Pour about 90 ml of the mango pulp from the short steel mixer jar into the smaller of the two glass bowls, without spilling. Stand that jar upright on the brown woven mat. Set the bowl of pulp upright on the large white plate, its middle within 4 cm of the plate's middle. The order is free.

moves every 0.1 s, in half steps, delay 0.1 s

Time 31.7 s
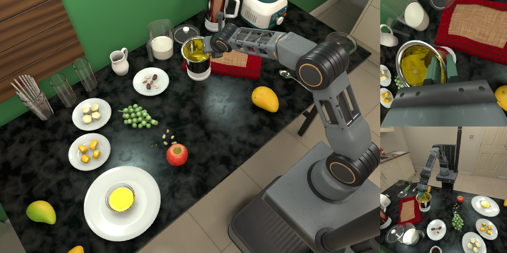C559 R526714473474578557596519519015e588645383

R568516576495538506500
R568516576494538508500
R568518576494536508500
R568518576496536507500
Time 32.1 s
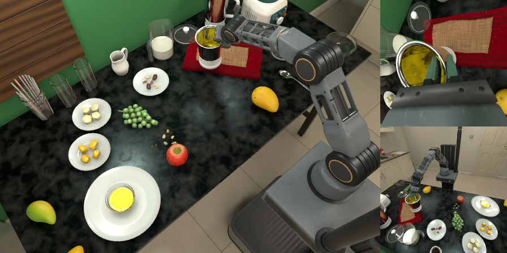C559 R540718490487580559597523490015e590652393

R565518572496534507500
R558520564496528507500
R541526547497518505500
R525532530
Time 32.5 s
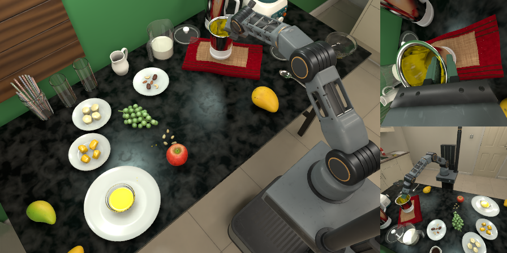C559 R553723504496581558592526469015e591663402

R512530512
R503526504499500502526
R500514500
hold
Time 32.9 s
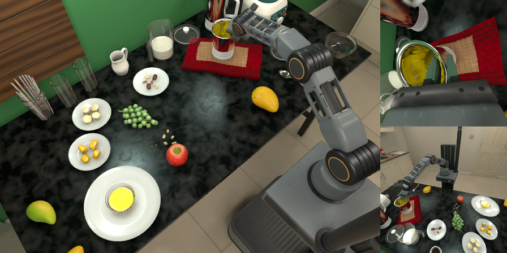C559 R554728506496582558591527469015e592666404

hold
hold
hold
hold
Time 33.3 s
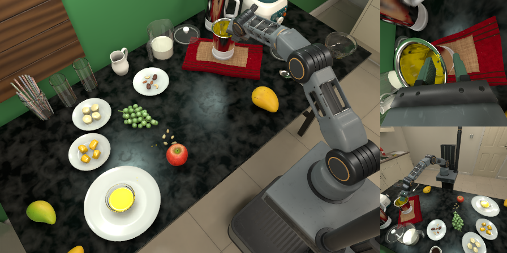C559 R554729506496582557591527469041e592666404

hold
hold
hold
R501484489
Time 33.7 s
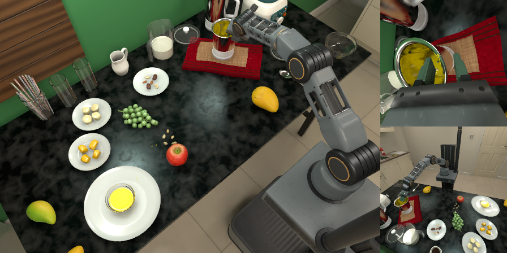C559 R554729506496582557591527469041e592666404

R503466477
R503446462
R505440453
R510440444
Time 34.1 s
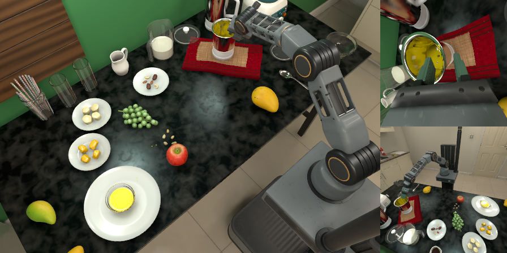C559 R555719498496582558591527469041e594655397

R517446439
R518456444
R516466454
R512478466
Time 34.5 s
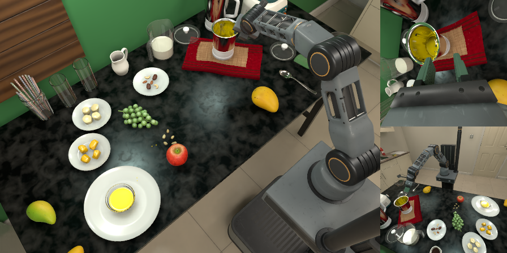C559 R558709486496581558591527469041e598643387

R509484478
R504492488
hold
hold
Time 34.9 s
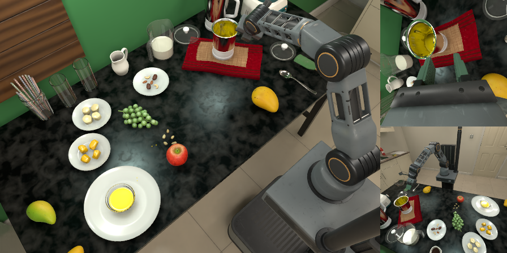C559 R560707483496582558591527469041e599640384

hold
hold
hold
hold
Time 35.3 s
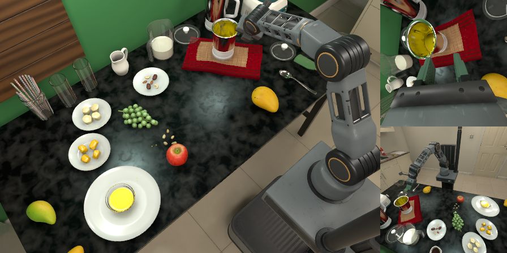C559 R560707483496582557591527469041e599640384

hold
hold
hold
hold
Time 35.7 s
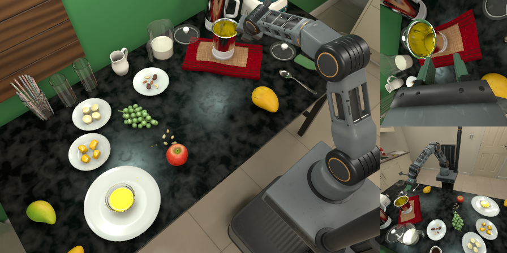C559 R560707483496582557591527469041e599640384

hold
hold
hold
hold
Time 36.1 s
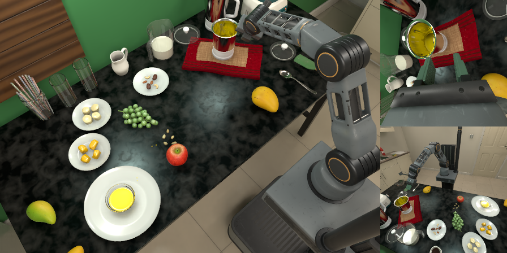C559 R560707483496582557591527469041e599640384

hold
hold
hold
hold
